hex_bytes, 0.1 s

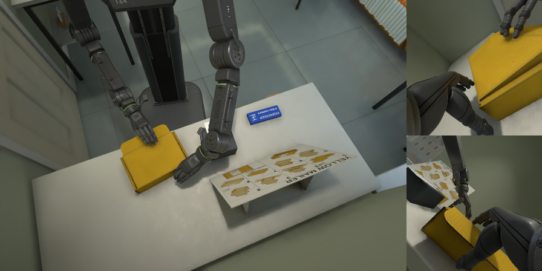R -202 911 373, 39 72 -58, 43 -69 -58, 78, tips 13 -7 103, 17 78 107, 3 90 105, -11 90 102, -23 88 86. L -64 928 248, -16 99 -3, 81 15 57, 81, tips 12 10 103, 18 -88 105, 3 -90 105, -11 -90 102, -24 -88 86. Base. Camera 1740, 0 92 39, 100 0 0

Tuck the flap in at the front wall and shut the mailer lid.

8018177E08D080B8010007FF7EE7F77FF8157F7800800800800800800800800800800800800800800800000800800800800800800800800800800800800800800800800800800
